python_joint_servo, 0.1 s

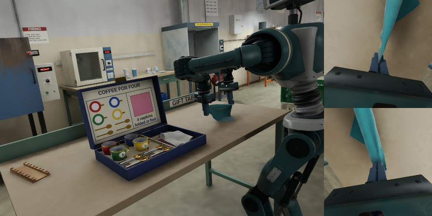R joints 93 34 -114 100 -86 70 -28, 434 -146 87, -9 0 -100, 100 1 -9, 2. L joints 83 36 -102 104 -98 70 -20, 430 110 75, 1 -10 -100, -100 -2 0, 2. Torso joints 423. Base. Camera -374 1139 449, 73 -64 -24, -67 -73 -10
right.servo_j([1.632, 0.600, -1.986, 1.737, -1.494, 1.227, -0.487])
right.gripper.move(0.002)
left.servo_j([1.446, 0.627, -1.787, 1.811, -1.712, 1.223, -0.342])
left.gripper.move(0.002)
torso.move(0.423)
base.move(0.000, 0.000, 0.000)

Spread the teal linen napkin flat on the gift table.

right.servo_j([1.601, 0.571, -1.984, 1.655, -1.494, 1.216, -0.534])
right.gripper.move(0.000)
left.servo_j([1.425, 0.601, -1.788, 1.734, -1.711, 1.205, -0.391])
left.gripper.move(0.005)
